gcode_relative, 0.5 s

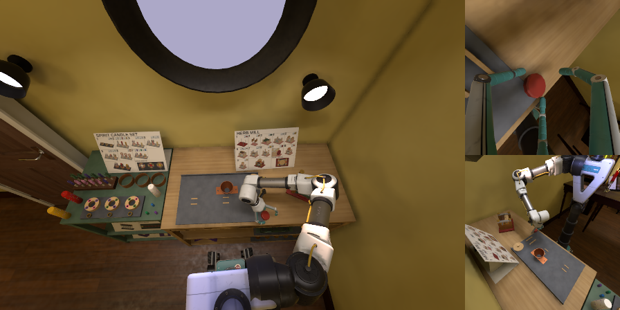R 337 -251 32, -16 -47 -87, -92 -25 31, 83, tips 0 -48 200, 41 24 199, -42 24 200. Base. Camera 46 -14 1187, 54 -4 -84, -8 -100 0

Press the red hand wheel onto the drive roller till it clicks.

G91 G1 X0.0 Y0.0 Z0.0 A0.0 B0.0 C0.0 S49.0
M100 (thumb) 0.0 15.2 0.0
M100 (index) -21.0 -12.2 1.5
M100 (middle) 12.5 -6.8 0.0
